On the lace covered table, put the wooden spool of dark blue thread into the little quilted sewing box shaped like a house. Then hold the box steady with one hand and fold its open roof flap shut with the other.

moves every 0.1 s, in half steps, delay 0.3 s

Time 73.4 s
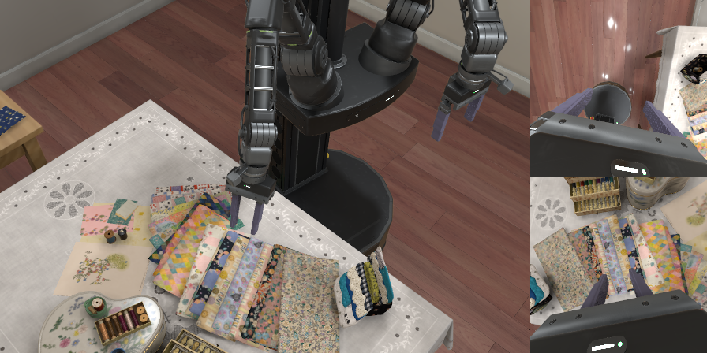C550 R480786446485594470409499541046e501664527 L618745496500600500419500441110e615662580

R398516522504518496500
R398516520506518496500e461530479
R398516520506518494500
R396516522504520494500
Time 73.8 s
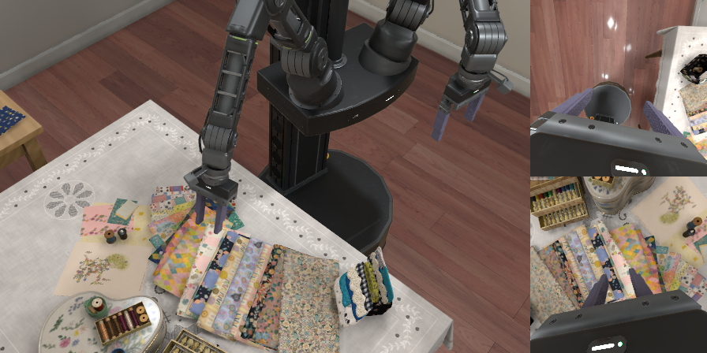C550 R458790450485596475416500554046e495668522 L618745496500600500419500441110e615662580

R398516520504518496500
R398516520504518496500
R398516520504518496500
R398516520504518496500
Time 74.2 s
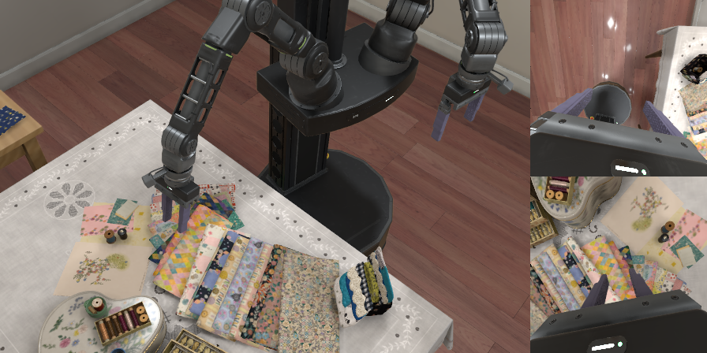C550 R435794454486597482424501565046e486677518 L618745496500600500419500441110e615663580

R398518520504518496500
R402518519504518498500
R417518516502516498500
R435518513502512498500
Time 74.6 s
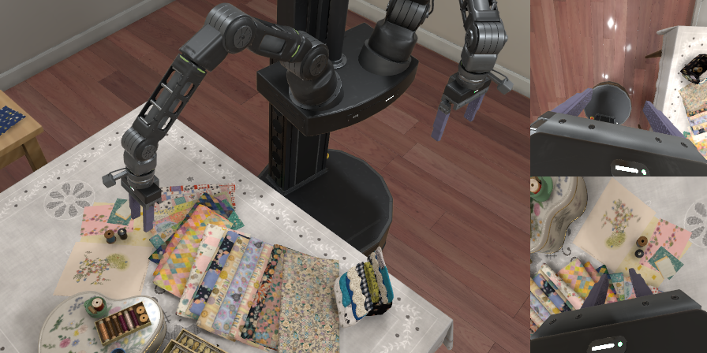C550 R412798458488598488434501575046e475690514 L618745496500600500419500441110e615663580

R459516507502508500500
R480514502
R494506502
hold
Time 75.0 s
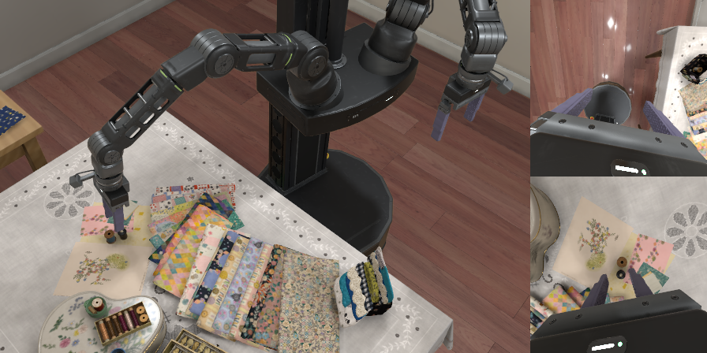C550 R396803462489599492442500582046e467704511 L618745496500600500419500441110e616663580

hold
hold
hold
hold
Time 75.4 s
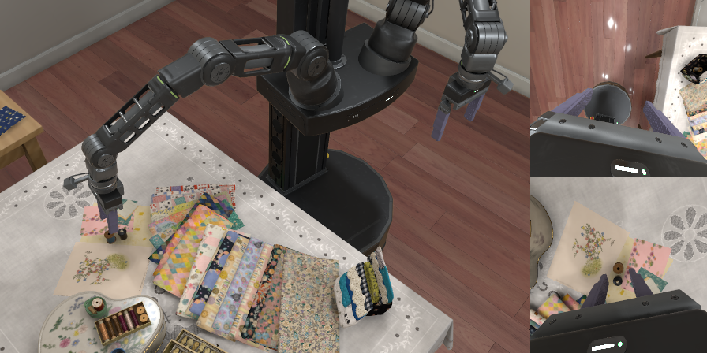C550 R394804462488599492443500582046e467705511 L618745496500600500419500441110e616663580

R502498500
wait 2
R500498502
hold
R500502502
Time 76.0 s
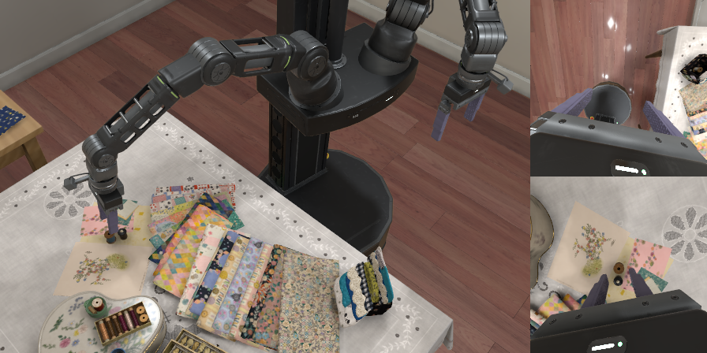C550 R394804461488599492443500582046e467705511 L618745496500600500419500441110e615663580

R500508500500504500500
R500518500500506500500
R498528498500508500500
R496536500500510500500
R496538500498508500500
